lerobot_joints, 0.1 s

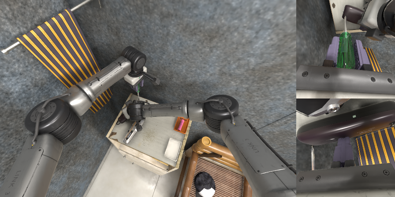R joints 65 12 -103 76 34 -48 67, 587 30 53, 53 24 -82, -41 91 0, 0. L joints 75 1 -83 53 74 -87 93, 628 -29 201, 0 -1 -100, -66 75 0, 28. Torso joints 535. Base. Head -10 60. Camera 226 -12 767, 49 -9 -87, -17 -98 0
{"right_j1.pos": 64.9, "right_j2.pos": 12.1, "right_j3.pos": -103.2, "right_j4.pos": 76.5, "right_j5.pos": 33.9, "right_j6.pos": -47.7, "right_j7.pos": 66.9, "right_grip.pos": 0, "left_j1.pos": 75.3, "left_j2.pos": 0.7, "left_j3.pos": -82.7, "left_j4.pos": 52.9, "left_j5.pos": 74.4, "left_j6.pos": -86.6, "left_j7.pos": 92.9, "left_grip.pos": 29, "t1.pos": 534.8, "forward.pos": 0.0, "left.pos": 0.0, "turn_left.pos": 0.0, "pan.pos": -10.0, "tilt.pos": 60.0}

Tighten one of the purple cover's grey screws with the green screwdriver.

{"right_j1.pos": 64.7, "right_j2.pos": 12.0, "right_j3.pos": -103.3, "right_j4.pos": 76.2, "right_j5.pos": 33.8, "right_j6.pos": -47.5, "right_j7.pos": 66.9, "right_grip.pos": 0, "left_j1.pos": 74.6, "left_j2.pos": 0.6, "left_j3.pos": -81.7, "left_j4.pos": 52.5, "left_j5.pos": 73.6, "left_j6.pos": -87.1, "left_j7.pos": 104.1, "left_grip.pos": 0, "t1.pos": 534.6, "forward.pos": 0.0, "left.pos": 0.0, "turn_left.pos": 0.0, "pan.pos": -10.0, "tilt.pos": 60.0}
